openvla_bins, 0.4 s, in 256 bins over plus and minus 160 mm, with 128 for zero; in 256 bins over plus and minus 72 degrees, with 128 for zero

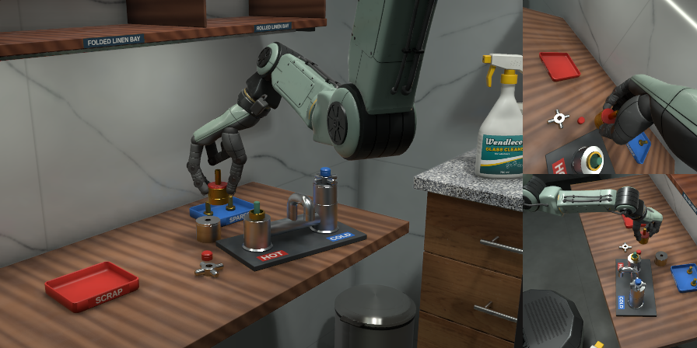R -84 22 1230, 2 96 28, -95 -7 29, 30, tips 20 30 148, 32 79 150, 8 80 150, -13 52 67. Camera 517, -1 -96 -29

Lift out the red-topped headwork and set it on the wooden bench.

110 133 127 128 156 137 34 128 128 128 128 128 128 128 128 128 128 128 128
